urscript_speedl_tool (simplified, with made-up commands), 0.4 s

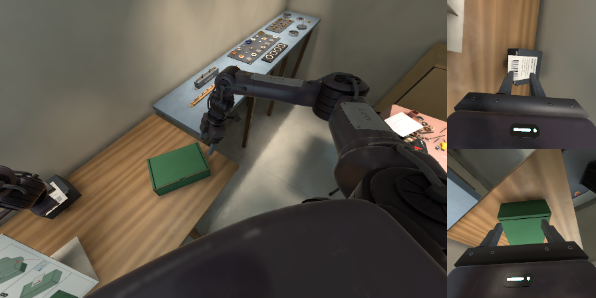R -71 564 413, -32 93 -15, 40 0 -92, 84. L -594 549 173, -58 80 16, -66 -58 48, 34. Base. Camera 696, 0 82 57, 100 0 0

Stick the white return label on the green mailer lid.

right: speedl(in_tool([-0.001, 0.000, 0.000, 0.00, 0.00, 0.00]), a=5)
right: rq_move(61)
left: speedl(in_tool([0.000, -0.008, 0.011, 0.01, 0.00, -0.01]), a=5)
left: rq_move(177)
set_base([0.000, 0.000, 0.000])
